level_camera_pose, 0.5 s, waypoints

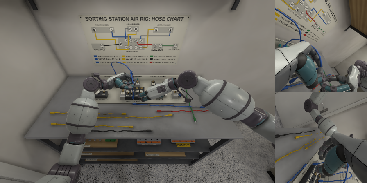R 59 490 447, -34 80 50, -91 -13 -40, 35, tips 21 31 153, 33 85 155, 9 88 154. L -13 438 494, 92 21 -33, -34 0 -94, 0, tips 24 -45 133, 28 -65 135, 9 -56 79. Base. Head 0 45. Camera 664, 0 71 71, 100 0 0
R515623362466580550409487460035t500500500i500500500m500500500 L497609373592521467466500406000t500500500i500500500m500500500 B500500500 E500500

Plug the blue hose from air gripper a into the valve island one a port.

Rt500499500m500497499 Lt503477487i505521486
